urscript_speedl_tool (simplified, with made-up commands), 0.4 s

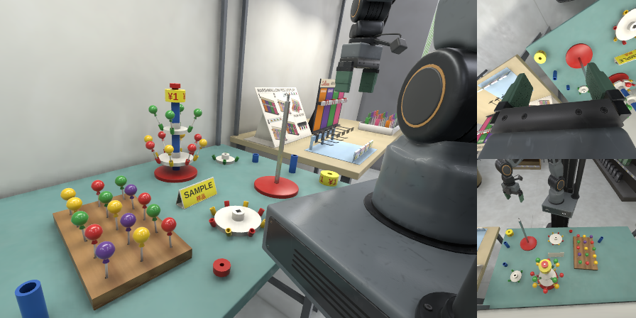R 312 21 683, 3 100 -1, -85 2 -53, 94. Base. Camera 365, 2 34 94, 100 -7 0

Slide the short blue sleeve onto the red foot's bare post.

speedl(in_tool([-0.070, -0.011, 0.058, 0.27, 0.23, -0.57]), a=5)
rq_move(132)
set_base([0.000, 0.000, 0.000])
